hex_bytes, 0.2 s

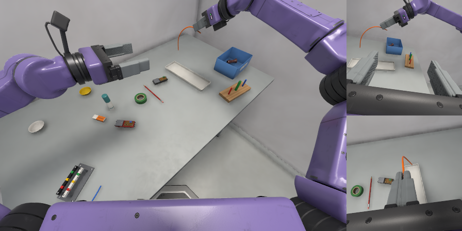R 99 242 606, -56 62 55, 71 0 71, 2. L -102 206 335, 81 13 57, 58 -5 -82, 94. Base. Camera 529, 0 83 56, 100 0 0

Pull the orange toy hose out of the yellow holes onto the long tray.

7FB8047FF800800800FFF80080080080080080000092380688F
